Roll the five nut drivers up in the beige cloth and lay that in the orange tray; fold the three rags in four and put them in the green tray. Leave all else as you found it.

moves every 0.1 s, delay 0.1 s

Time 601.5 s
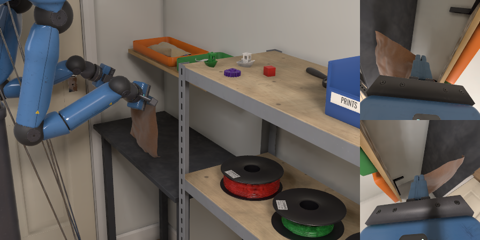C521 R473659701543550575475587457000e380653620 L442659753575550544543413526002e321653726

hold
hold
hold
hold
hold
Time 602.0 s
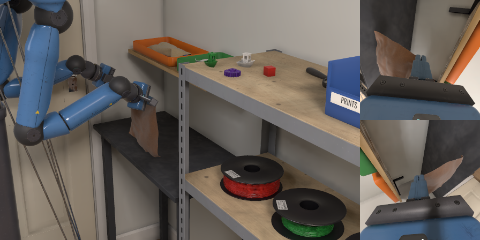C521 R473659701543550575475587457000e380653620 L442659753575550544543413526002e321653726

hold
hold
hold
hold
hold
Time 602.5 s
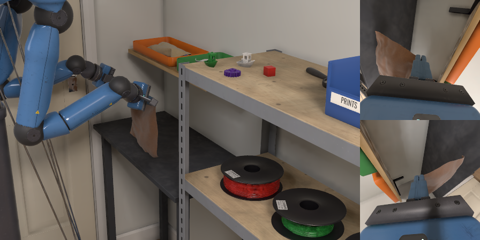C521 R473659701543550575475587457000e380653620 L442659753575550544543413526002e321653726

hold
hold
hold
hold
R499502499 L499503499
R498505498 L498507499
